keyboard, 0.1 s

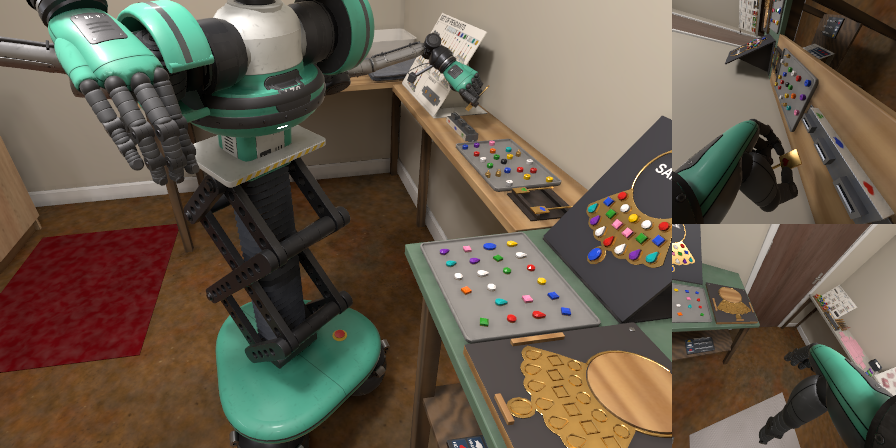R -197 179 429, 0 100 0, 73 0 -69, 96, tips 15 -12 123, 21 106 124, 4 106 125, -13 107 122, -28 104 102. L 405 453 1331, 62 78 7, -18 5 98, 10, tips 18 -29 107, 18 -63 108, 6 -44 65, -10 -42 57, -22 -41 52. Base. Camera 1334, -2 55 84, 100 4 0

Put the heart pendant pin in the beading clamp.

L> a3 w5 i1 q1 l4 x10
